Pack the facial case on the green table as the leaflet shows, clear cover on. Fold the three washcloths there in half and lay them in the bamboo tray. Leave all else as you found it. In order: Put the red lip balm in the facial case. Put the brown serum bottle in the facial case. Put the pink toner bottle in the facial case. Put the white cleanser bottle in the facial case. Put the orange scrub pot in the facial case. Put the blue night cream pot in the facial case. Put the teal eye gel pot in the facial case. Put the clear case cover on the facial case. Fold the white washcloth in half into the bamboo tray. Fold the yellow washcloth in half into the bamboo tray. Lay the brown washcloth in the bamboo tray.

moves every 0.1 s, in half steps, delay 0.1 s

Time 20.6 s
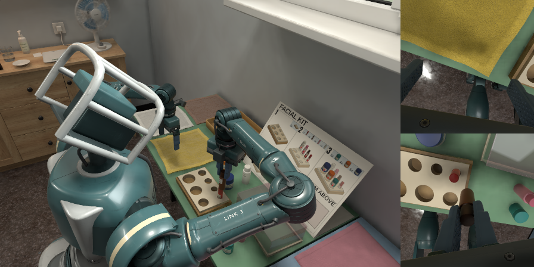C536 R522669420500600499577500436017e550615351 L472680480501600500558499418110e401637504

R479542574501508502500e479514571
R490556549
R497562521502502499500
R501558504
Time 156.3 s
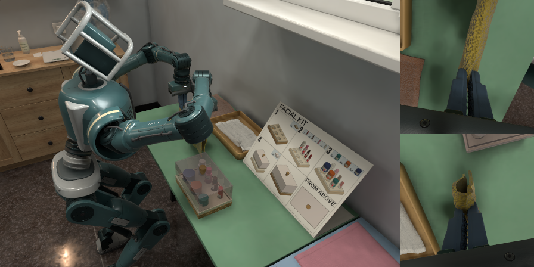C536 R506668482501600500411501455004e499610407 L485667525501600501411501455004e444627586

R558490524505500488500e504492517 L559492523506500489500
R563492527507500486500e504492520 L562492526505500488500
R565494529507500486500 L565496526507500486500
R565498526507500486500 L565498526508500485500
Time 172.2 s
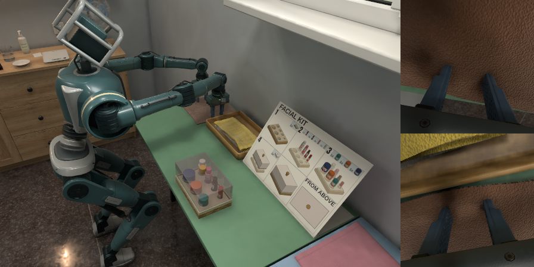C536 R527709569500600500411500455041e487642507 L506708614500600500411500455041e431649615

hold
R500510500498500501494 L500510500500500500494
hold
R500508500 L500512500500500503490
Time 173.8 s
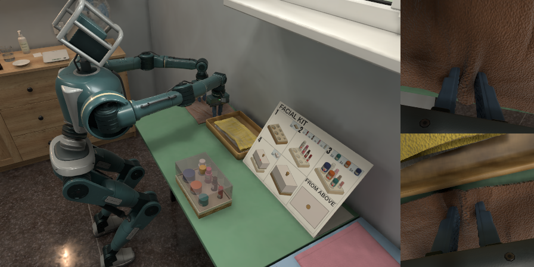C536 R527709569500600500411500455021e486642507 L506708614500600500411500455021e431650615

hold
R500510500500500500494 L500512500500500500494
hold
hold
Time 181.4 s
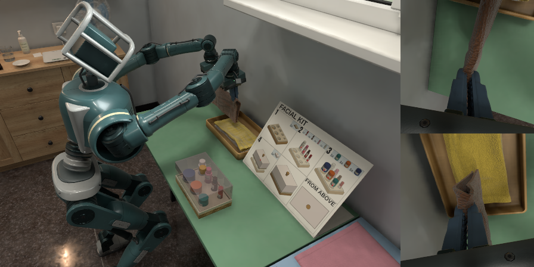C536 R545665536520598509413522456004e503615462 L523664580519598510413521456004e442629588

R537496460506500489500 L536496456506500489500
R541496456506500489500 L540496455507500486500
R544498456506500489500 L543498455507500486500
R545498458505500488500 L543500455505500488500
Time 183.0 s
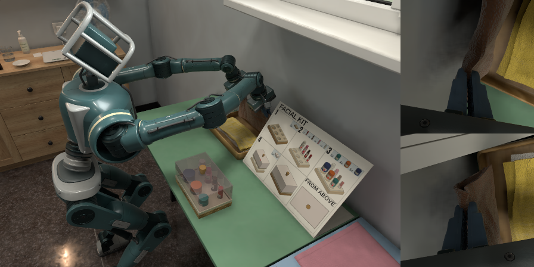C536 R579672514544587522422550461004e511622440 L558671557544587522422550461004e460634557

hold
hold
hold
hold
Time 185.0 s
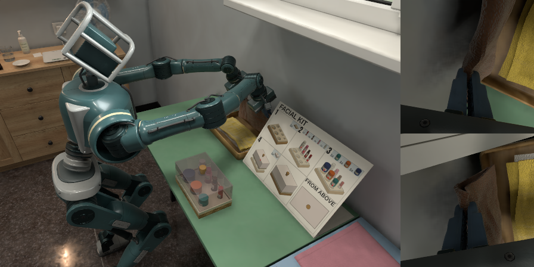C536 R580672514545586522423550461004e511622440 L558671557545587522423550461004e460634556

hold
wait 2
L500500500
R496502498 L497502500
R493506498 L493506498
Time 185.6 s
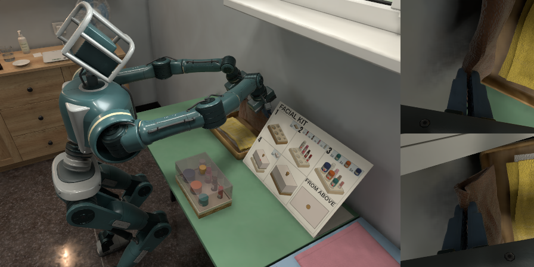C536 R580672514545586522423550461004e511622440 L558671557545587522423550461004e460634556

R490508495 L489508496e493496522
R486510493e499492487 L486510496
R482510492 L482510494
R479510491501500502500 L479512491
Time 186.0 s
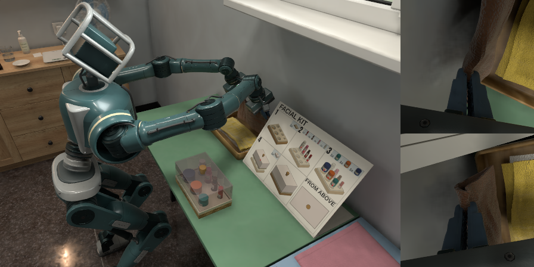C536 R578674513545586522423550461004e511622438 L556673556545586522423550461004e459634561

R480512489 L481512490
R480512489 L481510490
R480510489498500501500 L478508490
R480508489 L478508490500500503500
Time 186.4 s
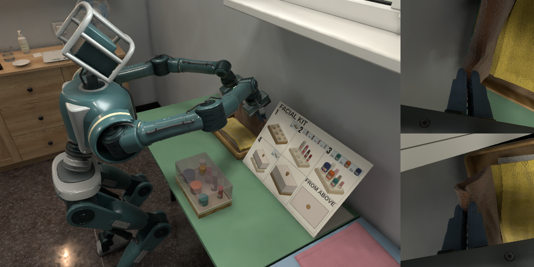C536 R573676511544587523422550461004e511621434 L552675554545587522423550461004e457635566

R478508490498500501500 L478508490
R480510489 L480510489
R481512490498500501500 L481512490498500501500
R482514492 L482514492
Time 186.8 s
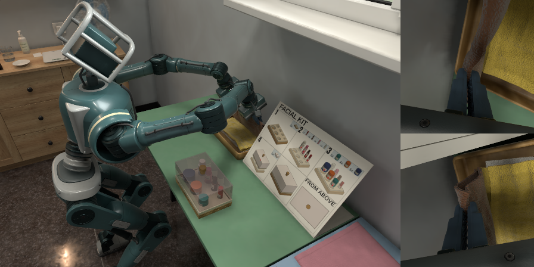C536 R569678509544587522422549461004e511620430 L547677552544587522422549461004e455635570

R482516492 L484516490498500501500
R484516490500500503500 L482516492
R485516492 L483518493
R485520492 L483518493500500503500
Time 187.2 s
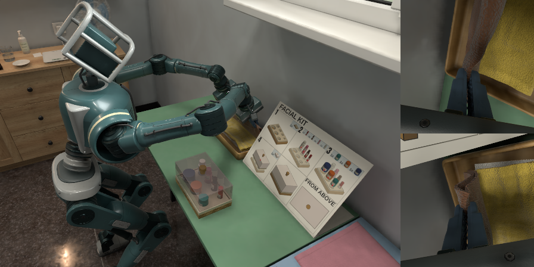C536 R565681507542588521421548461004e511620428 L544680550543588521421548460004e454637573

R485520492 L485518492
R485520492498500501500 L485518492
R483518493 L483520493
R483520493498500501500 L483520493498500501500
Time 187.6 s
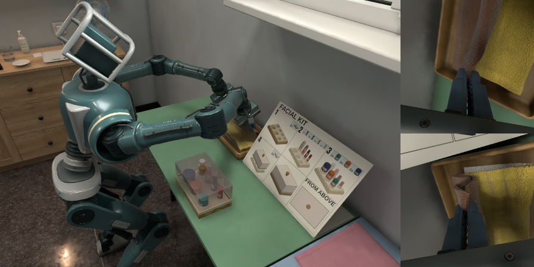C536 R562685505542589521421547460004e511621426 L541684548541589521421546460004e453638574

R485518492 L485518492
R484518490500500503500 L485518492
R484518490 L485518492498500501500
R485518492 L484518490
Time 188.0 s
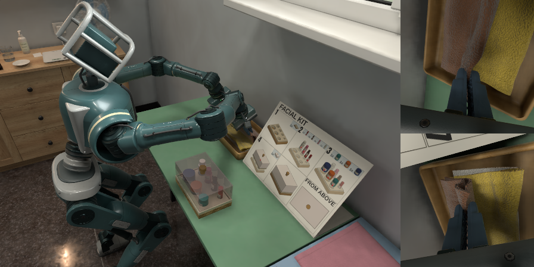C536 R558689504540589520420545460004e511622424 L537688547541589520420546460004e452640576

R483518493498500501500 L482516492
R482516492 L482516492501500502500
R484516490498500501500e498496494 L483516493500500503500
R484518490 L485518492
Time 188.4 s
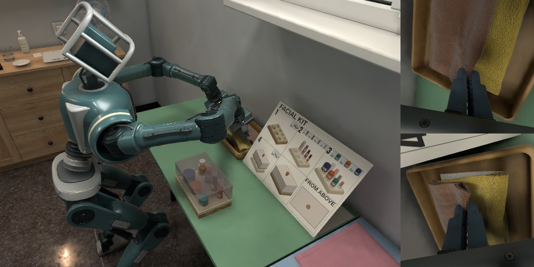C536 R555693502539590520420544460004e511623422 L534692545540589520420545460004e451642578

R483518493500500503500 L483518493498500501500
R485518492 L482518492
R485516492498500501500 L484516490498500501500
R485514492498500501500 L485514492
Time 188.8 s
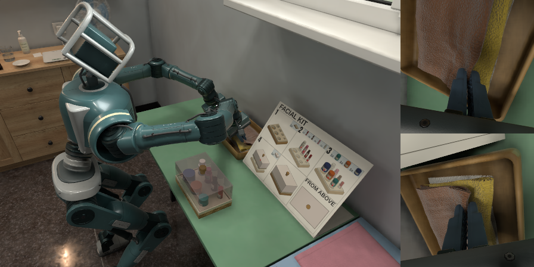C536 R552696500538590520419543460004e511623421 L530695543539590519419543460004e450644579

R488512495 L490512495500500503500
R492508497 L492508497
R496504498 L496504498
hold
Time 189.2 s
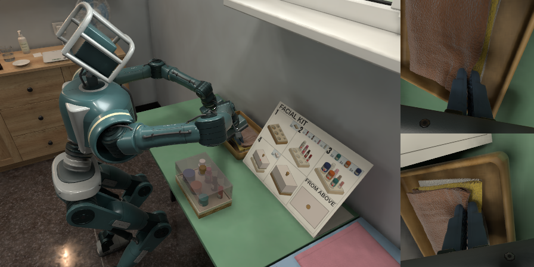C536 R549699499538591519419542459004e511624420 L528698542538591519419542459004e450645580

hold
hold
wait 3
R500500500500500500510 L500500500500500500510
R500500500500500500509 L500500500500500500509
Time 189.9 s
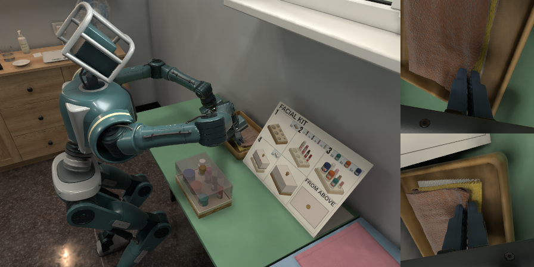C536 R549699499538591519419542459004e511624420 L528698542538591519419542459004e450645580

hold
hold
R500500500500500500509 L500498500500500500509
R500498500 Le502494499
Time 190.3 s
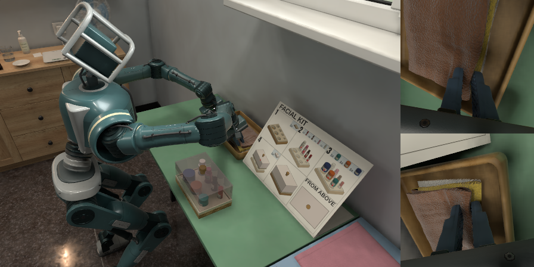C536 R549699499538591519419542459013e511624420 L528698542538591519419542459013e450645580

R500496500500500500512 L500496500500500500515
R500494500 L500496500
R500494500 L500494500
R500494500 L500494500
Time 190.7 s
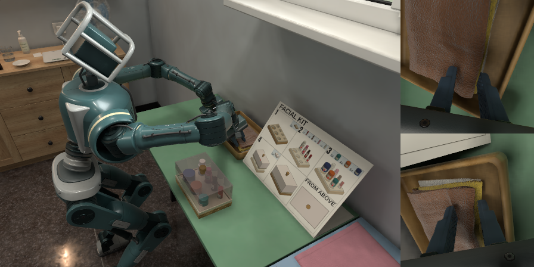C536 R549698499538591519419542459029e511623420 L528697542538591519419542459028e450644580

hold
L500498500
hold
hold
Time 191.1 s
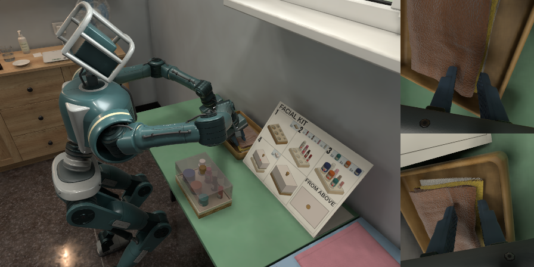C536 R549697499538591519419542459029e511623420 L528697542538591519419542459028e450644580

hold
R499488498498500501500 L499488498
R497474497 L497474497498500501500
R493456495498500504500 L490456495498500504500
R486448493497500505510 L485446495497500505511
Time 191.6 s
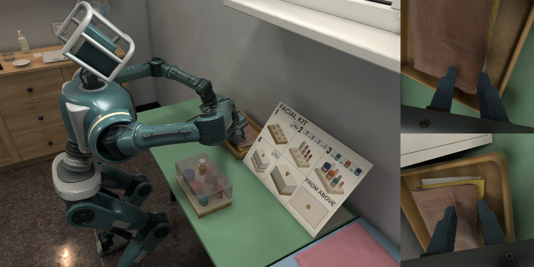C536 R549695499537591519419542459029e510622419 L527694542537591519419542459028e450642580

R478444493497500508500 L475442493497500508500
R467448489495500510517 L465446493495500510518e492464507
R457450484494500511500 L451448495495500512500e485468516
R447452482492500512516 L438452498493500514517e478476524
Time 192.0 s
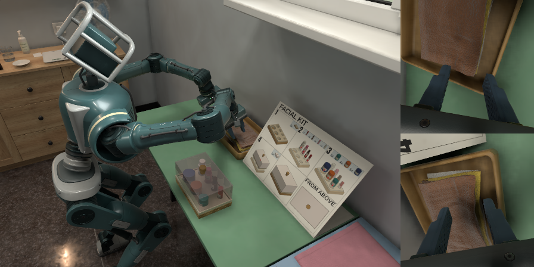C536 R544684497532593516417536458047e508618417 L522683540532593516417536458048e449636581

R439458484493500514500 L429458498493500514500e475480527
R435462483493500514515 L426462498493500514515
R435466480493500514500e485476486 L426468498493500514500
R436470479493500514513 L428472499493500514513
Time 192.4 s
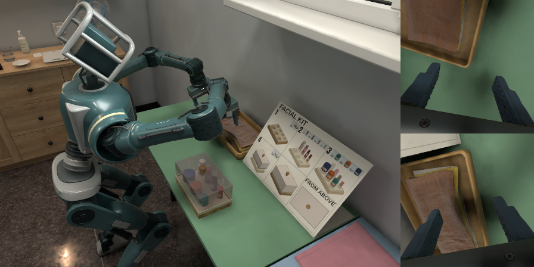C536 R532675494524596512414527457072e506613414 L508673540524596512414526457073e444632586

R435474477492500515500 L428474499492498515500
R435476477490500516513 L426476498493498517512
R435478474490500516500 L425478499493500517500e473484521
R435482474492500515512 L425480499493500517510e464468523
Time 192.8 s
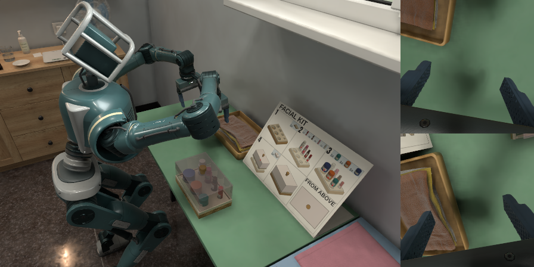C536 R519669489514599507412515456094e503609411 L493668539514599507412515455095e438630591

R435484474493500514500 L426484498492500515500e466474522
R439486476493500514505 L432488498493500514505e470488521
R453490480495500512500 L446494499496500511500
R467496486497500508500 L463496500497500508500
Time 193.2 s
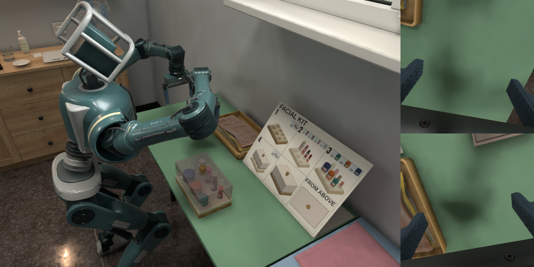C536 R505665484504600502411504456110e501608408 L478664539504600502411504455110e432626596

R483500493 L480498499
R493500498498500501500 L493500501
hold
hold
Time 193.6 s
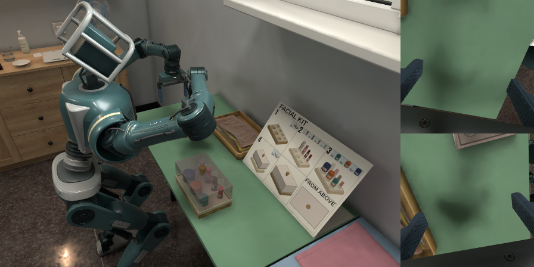C536 R501665482500600500410500456110e500608407 L473664539500600500411500455110e430626598

hold
hold
hold
hold
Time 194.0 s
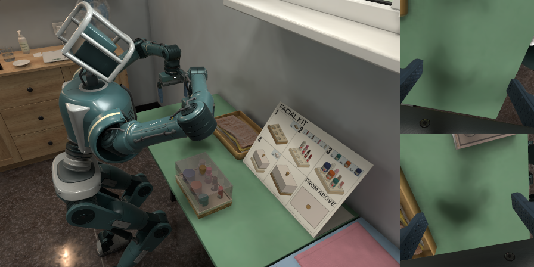C536 R501665482500600500410500455110e500607407 L473664539500600500411500455110e430626598

hold
hold
hold
hold
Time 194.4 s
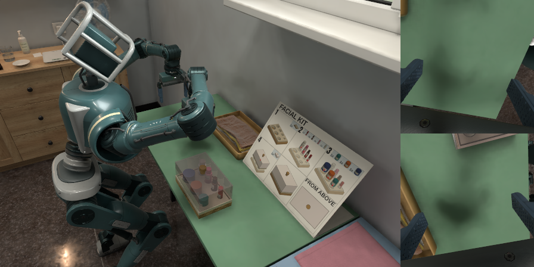C536 R501665482500600500410500455110e500607407 L473664539500600500411500455110e430626598

done
